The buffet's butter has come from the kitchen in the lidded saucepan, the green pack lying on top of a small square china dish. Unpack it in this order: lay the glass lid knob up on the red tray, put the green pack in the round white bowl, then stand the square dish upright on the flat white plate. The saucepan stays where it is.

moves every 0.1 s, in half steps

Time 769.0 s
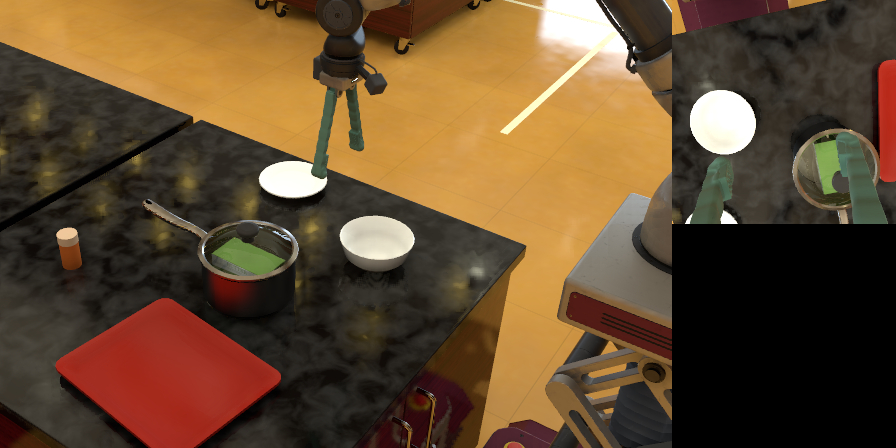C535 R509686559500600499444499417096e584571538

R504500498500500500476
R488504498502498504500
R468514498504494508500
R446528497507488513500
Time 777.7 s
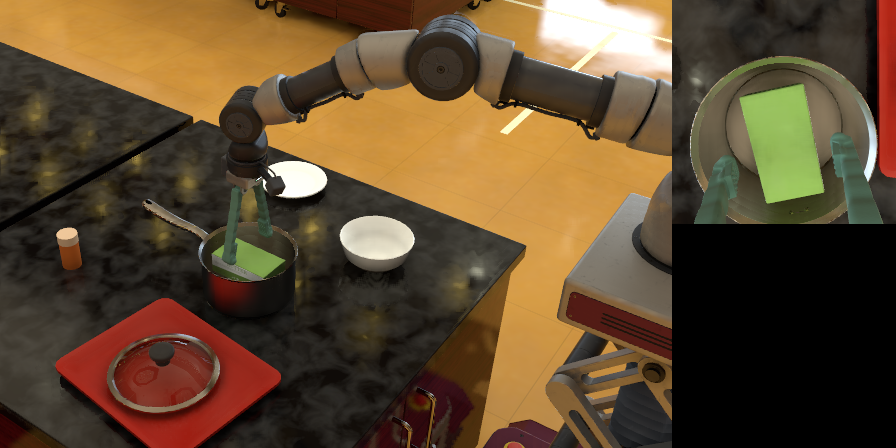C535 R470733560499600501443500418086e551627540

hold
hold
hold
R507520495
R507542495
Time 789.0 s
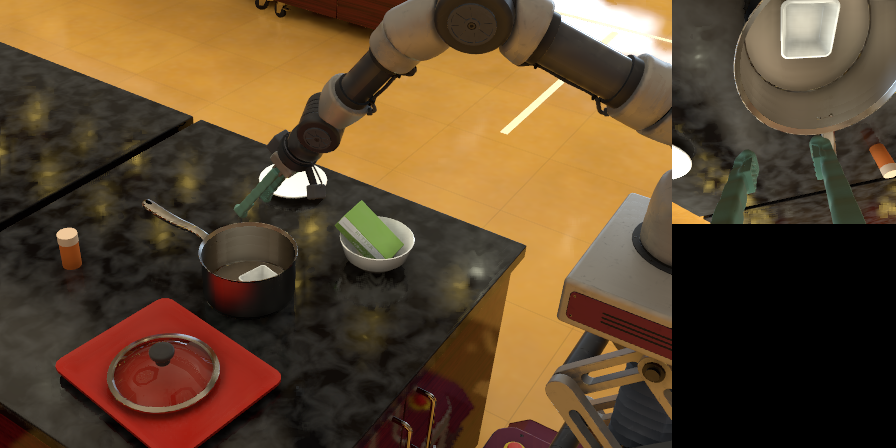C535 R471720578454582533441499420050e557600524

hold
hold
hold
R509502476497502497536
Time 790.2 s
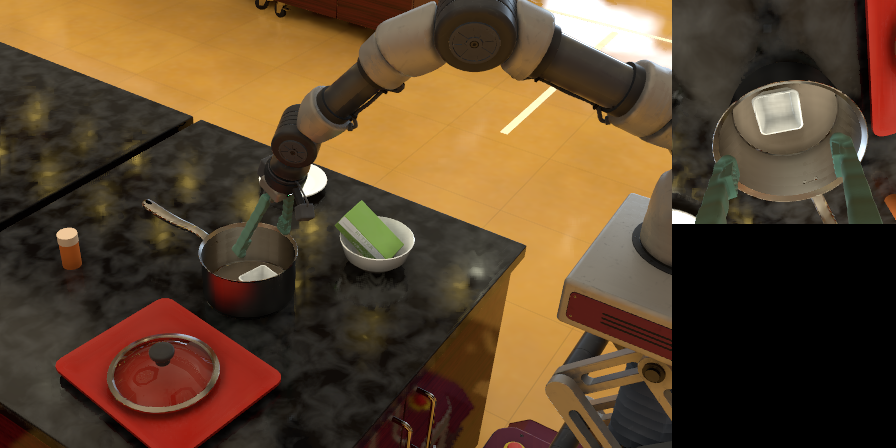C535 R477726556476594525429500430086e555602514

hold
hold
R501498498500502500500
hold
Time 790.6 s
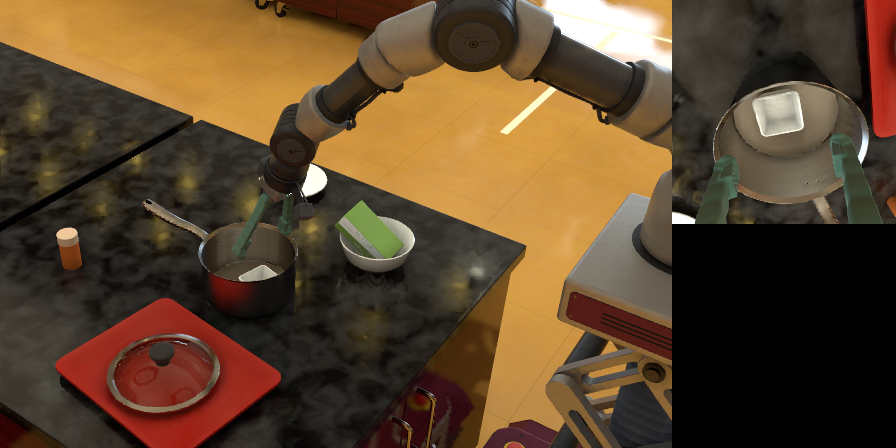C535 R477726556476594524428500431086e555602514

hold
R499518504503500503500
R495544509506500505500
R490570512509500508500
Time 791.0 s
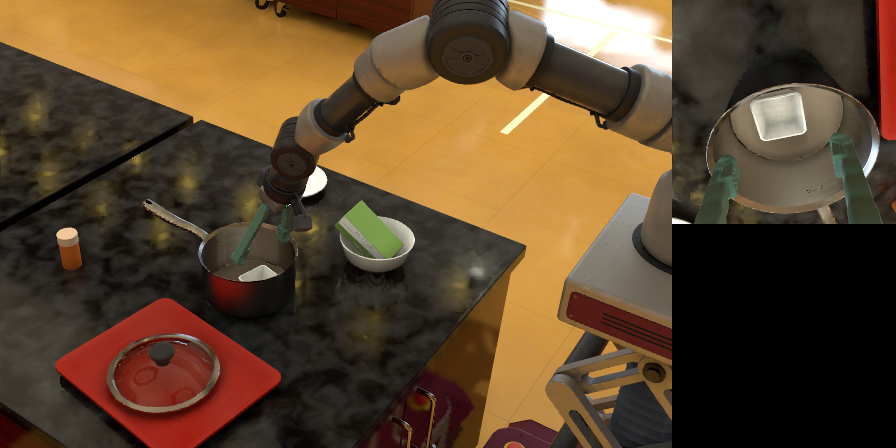C535 R476733558474593527428500431086e553606513

R486580514511500512500
R488578511511500512500
R491562511510500510500
R495546506507500508500
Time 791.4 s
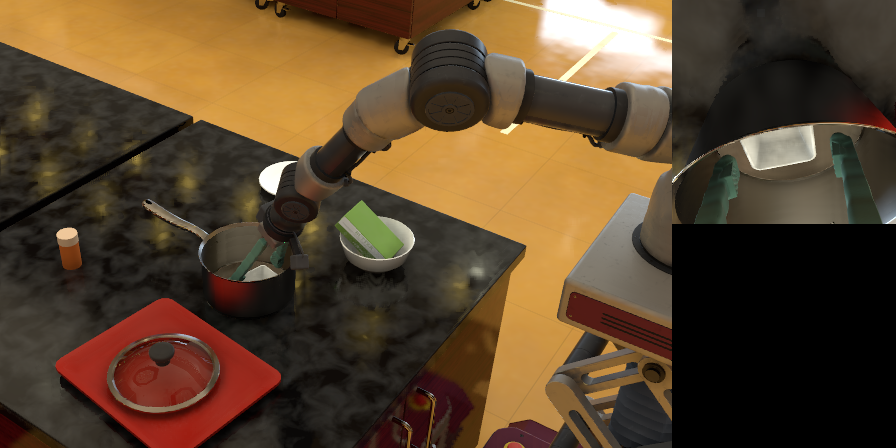C535 R473749561468589534428500431086e548622509

R496526505503500505500
R500512503503500503500
R503502500
hold
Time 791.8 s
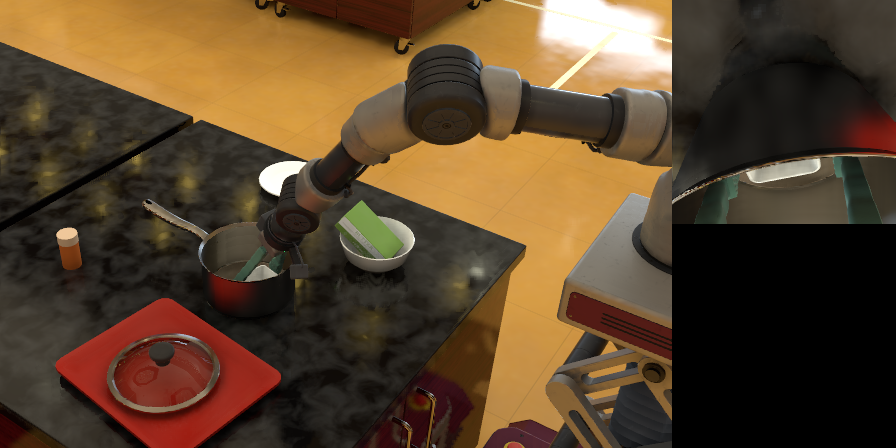C535 R472752562467587535428500431086e547626508

hold
R503496500500500500464
hold
R503498497
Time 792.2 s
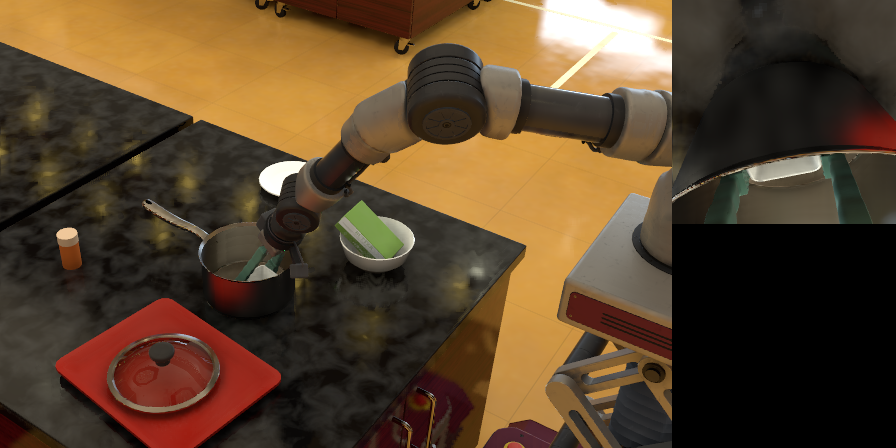C535 R472751562467588535428500431064e547626508

hold
hold
hold
R503476500
R503450500
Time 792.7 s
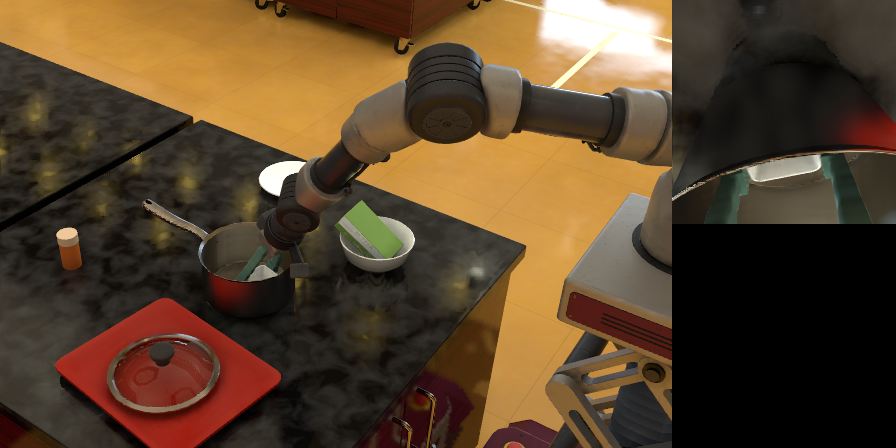C535 R472750562467587535428500431064e548624508

R502420501502498501500
R505404507
R505400522500498500500
R507408542500496500500
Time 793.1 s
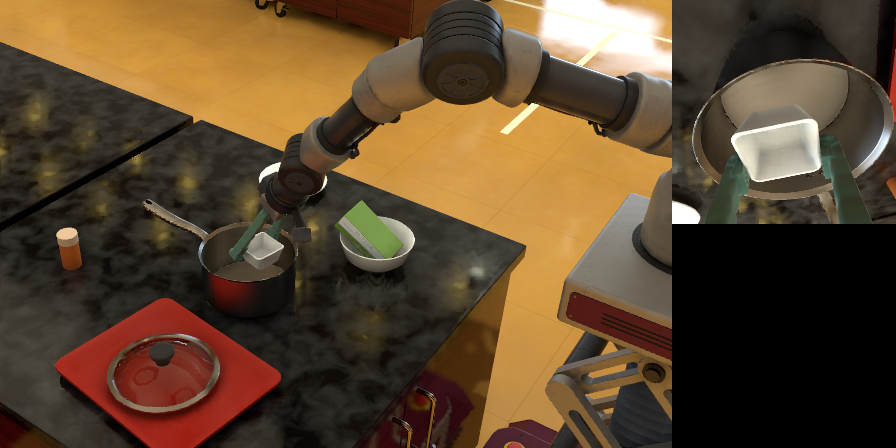C535 R472731564465587535429500430064e552609509

R511430566
R515454584500498500500
R516482595502496501500
R514500601
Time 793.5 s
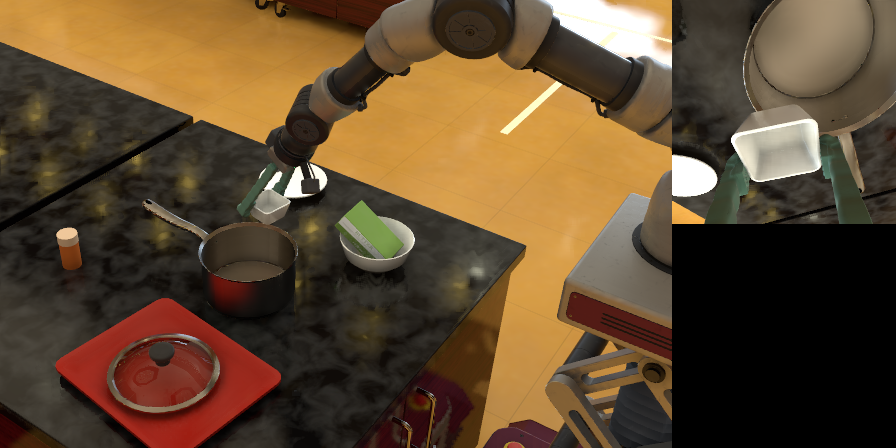C535 R475720582464587535430500428064e557601524

R515512599
R517518601500498500500
R515518599502496501500
R517520601
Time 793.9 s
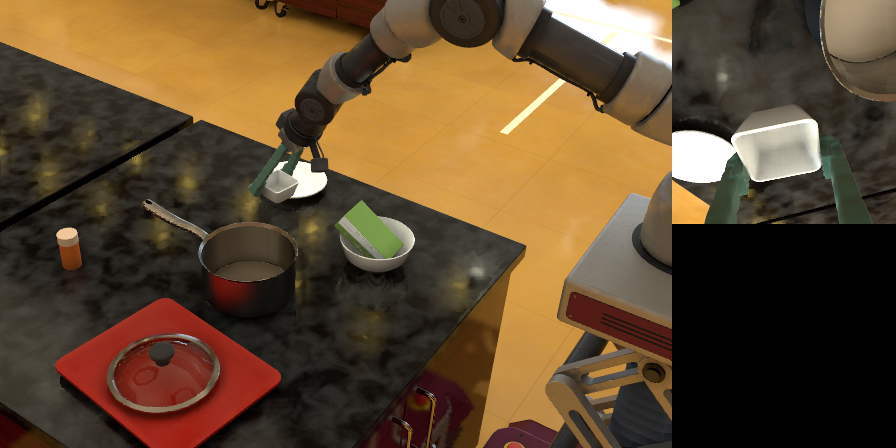C535 R477724604464587534432501427064e559606543

R517520601500498503500
R516518598
R518518599502498501500
R516520598502498501500
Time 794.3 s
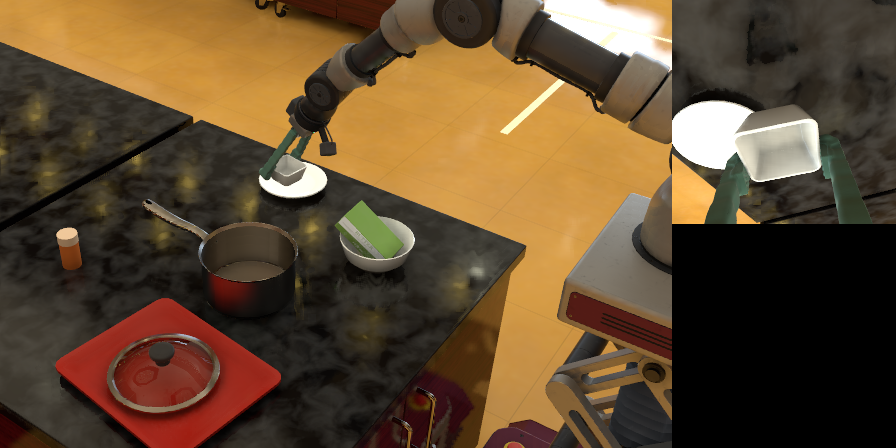C535 R480729627463587534433500426064e563615562

R516524592500498503500
R518530592500498503500
R517538581502496501500
R515542561
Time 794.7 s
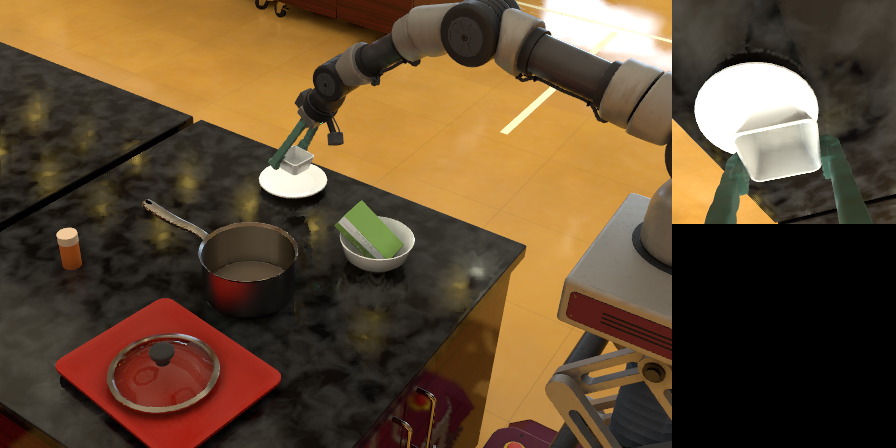C535 R483737648462587533434500425064e569632577

R513536531
R511526509
R508512496
R508500493502498501500
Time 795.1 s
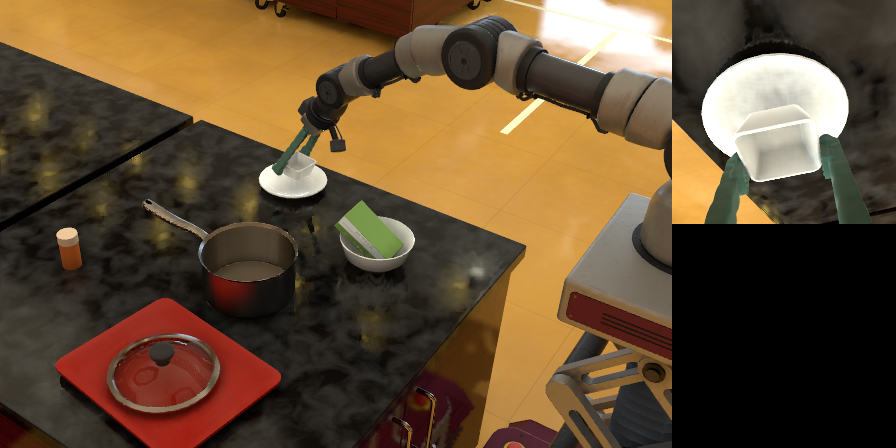C535 R484744653462586533434500425064e571642580

hold
hold
hold
hold
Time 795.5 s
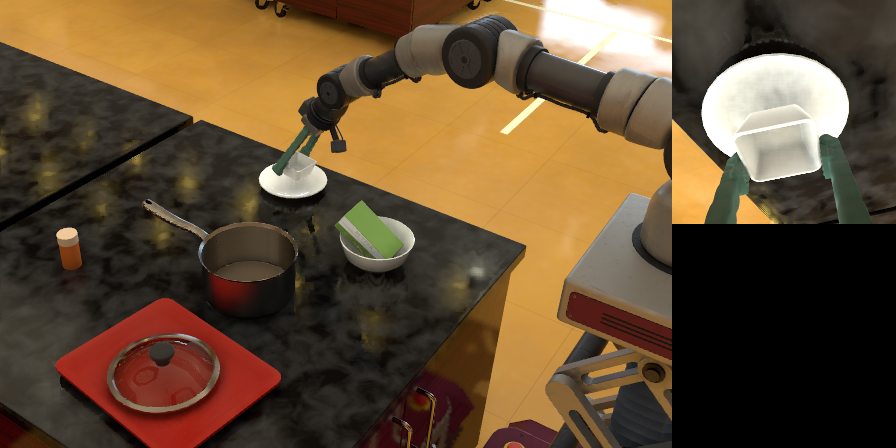C535 R484744653461586533435500424064e571641580

R506496492
hold
hold
hold
R505508497502502501500
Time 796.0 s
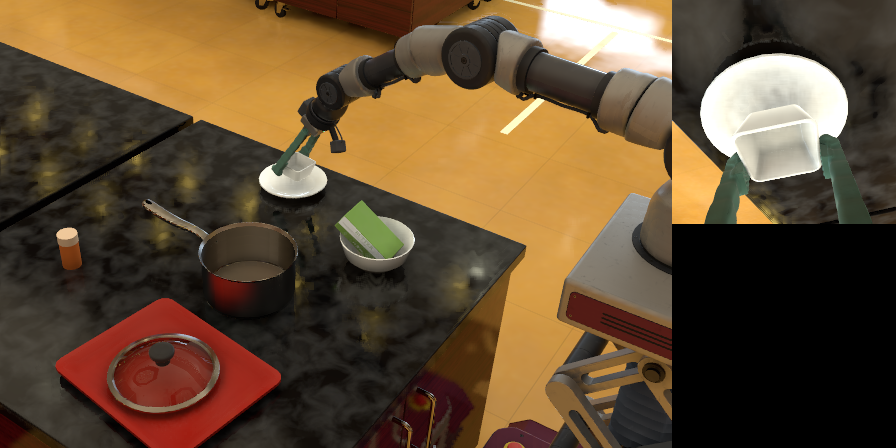C535 R484744653461586533435500424064e571641580

R504518498502502504500
R505522497503500505500
R508514496505500504500
R508508493503500503500
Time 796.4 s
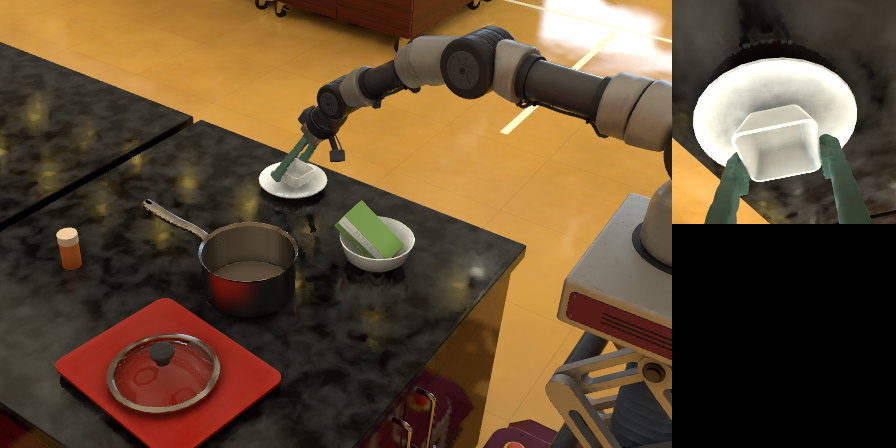C535 R483749654460584535434500424064e571646580

R505502494
R508498493
hold
hold
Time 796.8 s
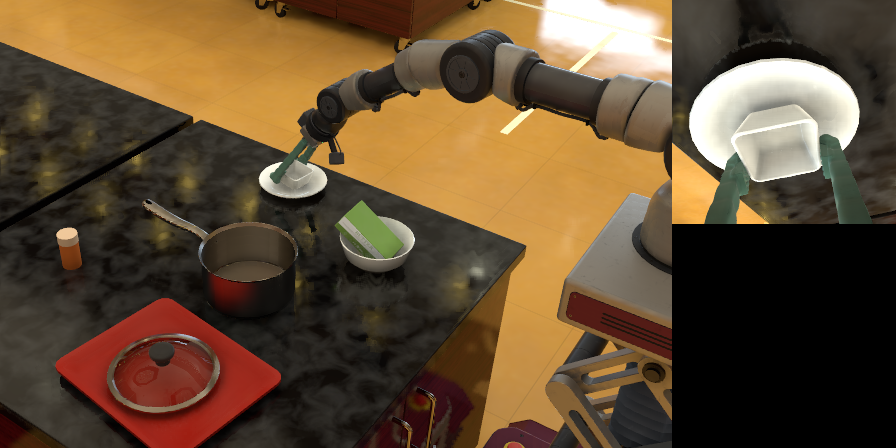C535 R482749654459584536435500424064e571647580

hold
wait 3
R512498492
hold
hold
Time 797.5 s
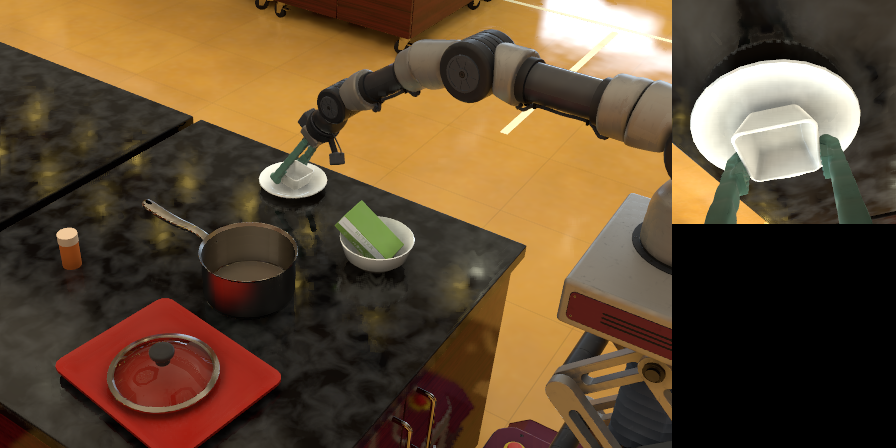C535 R483750654459584536435500424064e571647580

hold
R510500490
R510504490
R509496492
R511492493
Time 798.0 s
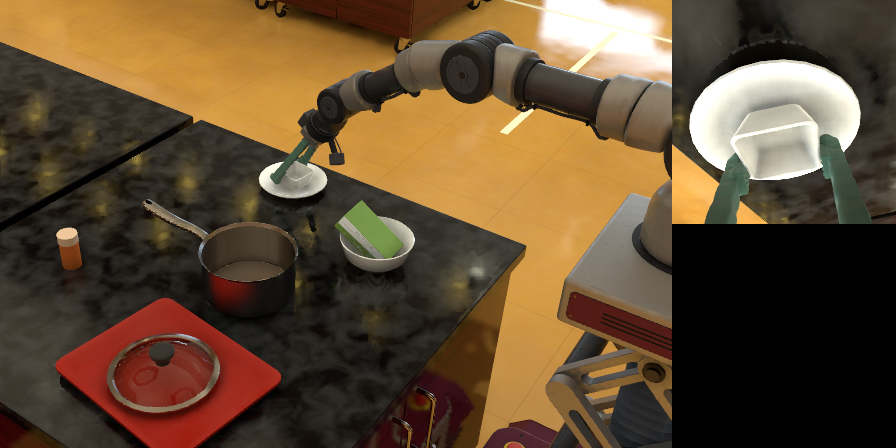C535 R482749654459584536435500424064e571648580

hold
hold
hold
hold
R510498490500500500522
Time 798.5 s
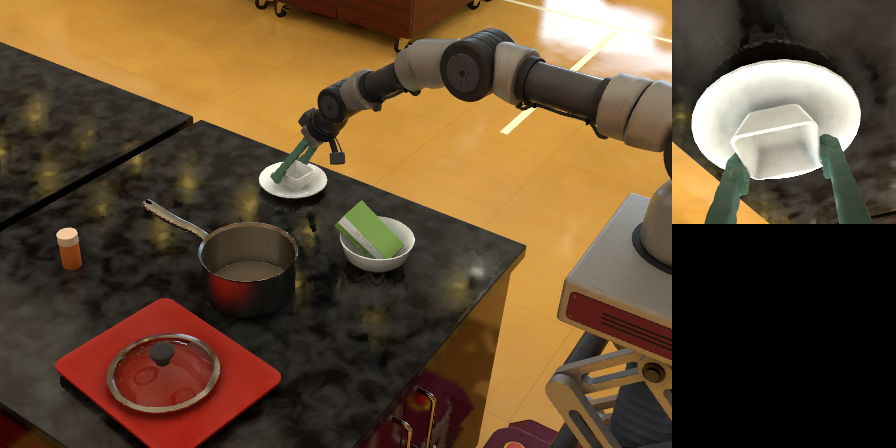C535 R483750654459584536435500424064e571647580

hold
R509496492
hold
hold
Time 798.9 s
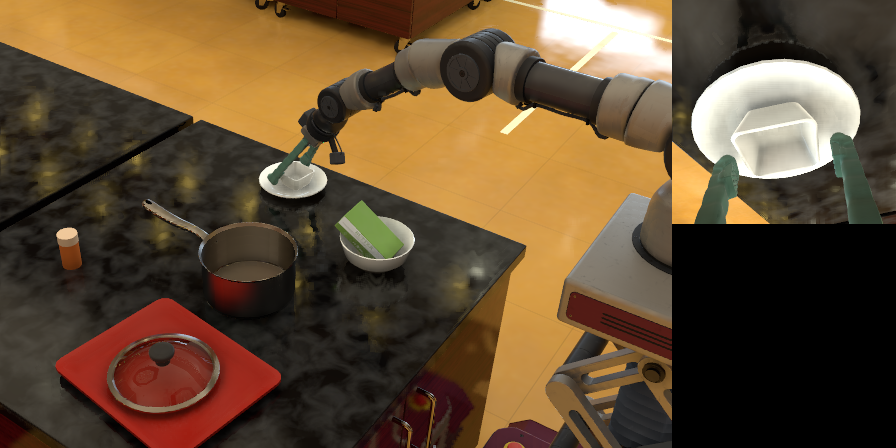C535 R483749654459584536435500424086e571647580

hold
R512474489502500501500
R517446485
R523420478
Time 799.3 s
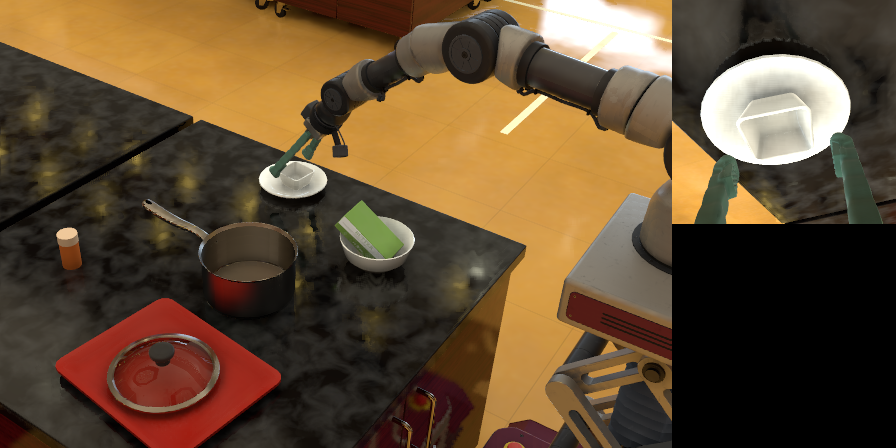C535 R485742652459583536434500424086e571639580

R531408471
R536408468
R538422466
R530442473
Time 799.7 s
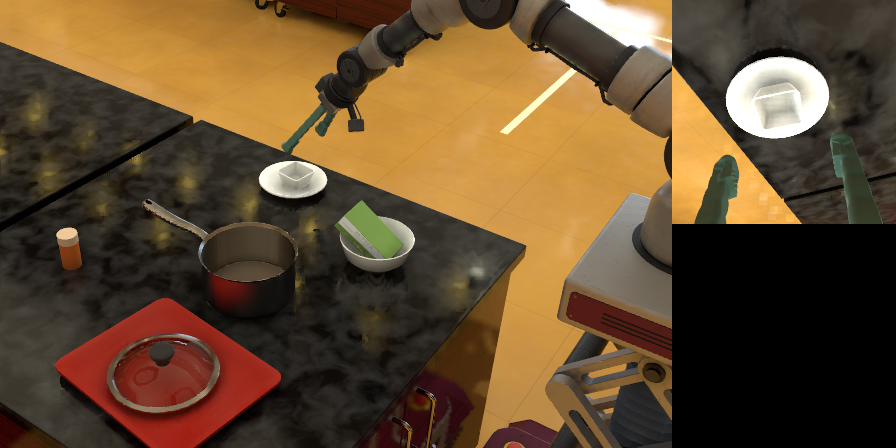C535 R492724646458583537434500425086e574614576

R521462481
R510484490
R505494497
hold
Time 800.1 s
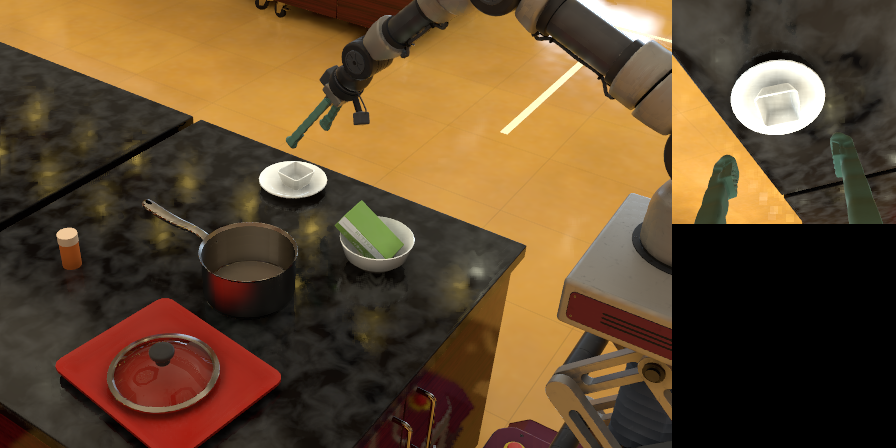C535 R493721645459584536434500425086e576608575

hold
hold
hold
hold
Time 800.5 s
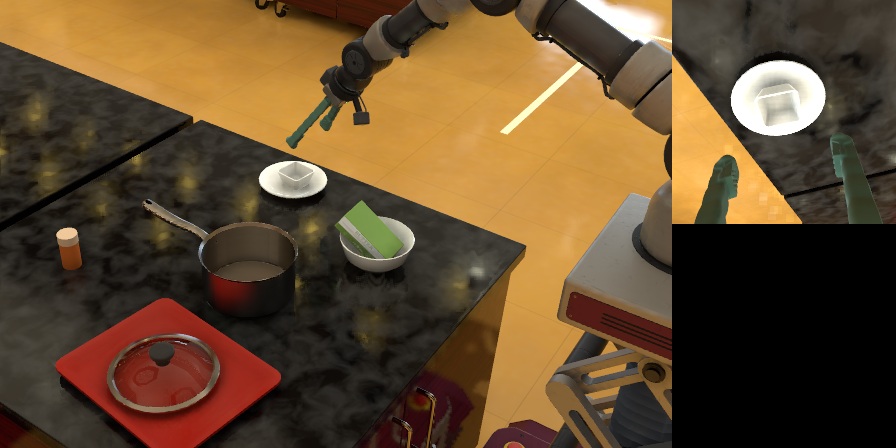C535 R493721645459584536434500424086e576608575

hold
hold
hold
hold
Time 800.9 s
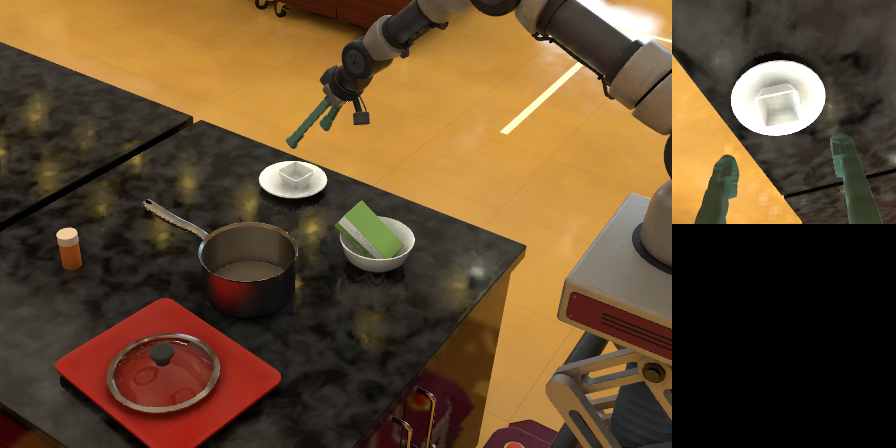C535 R493721645459584536434500424086e576608575

done
